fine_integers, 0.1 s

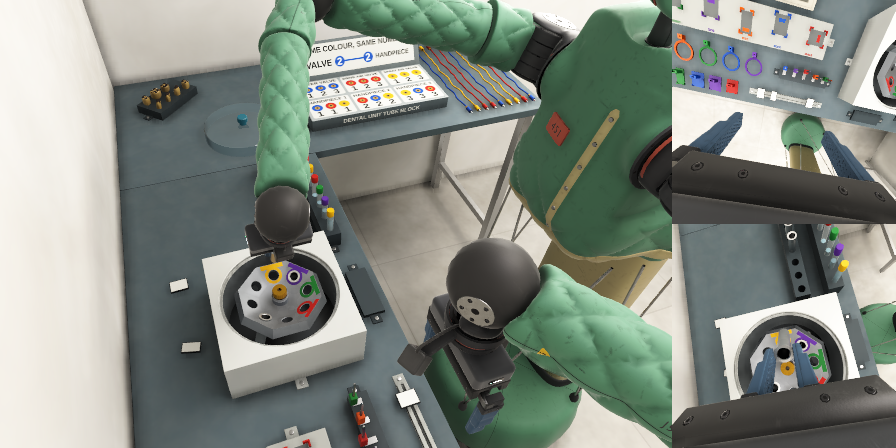R 757 -20 217, 0 -45 -89, -100 -1 1, 25. L 610 378 349, 0 0 -100, 0 -100 0, 110. Base. Camera 853 607 947, -23 -65 -73, -95 31 2
75653,-1978,21692,19667,-19489,4652,2479,60962,37801,34941,31402,10,-40,11000,0,0,0

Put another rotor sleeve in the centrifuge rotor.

76417,477,20113,19357,-19217,5188,19,60935,37814,34947,31414,5,-32,11000,1,4,1
